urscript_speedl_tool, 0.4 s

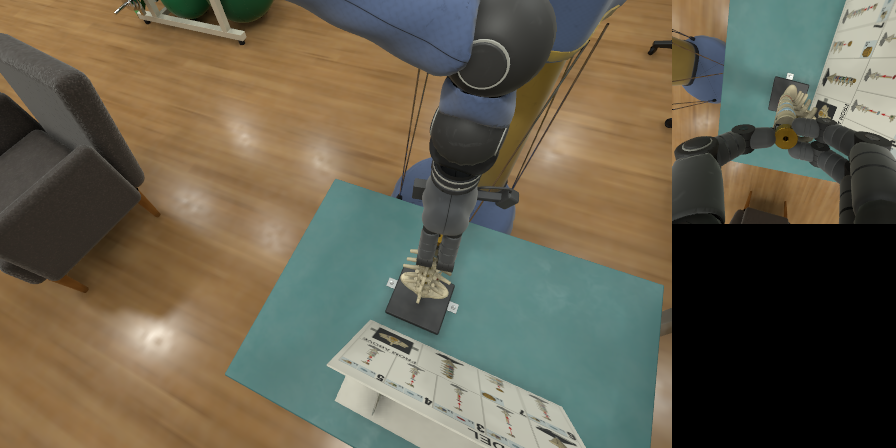R 108 568 279, 0 100 1, -27 1 -96, 14, tips 0 -20 157, 15 18 159, -15 16 158. Base. Camera 871, -10 87 49, 99 11 0

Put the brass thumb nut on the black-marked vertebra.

speedl(in_tool([0.001, -0.002, -0.004, 0.00, 0.00, -0.47]), a=5)
rq_move(220)
set_thumb([0.000, -0.025, 0.007])
set_index([0.000, 0.022, 0.005])
set_middle([0.000, 0.014, 0.003])
set_base([0.000, 0.000, 0.000])
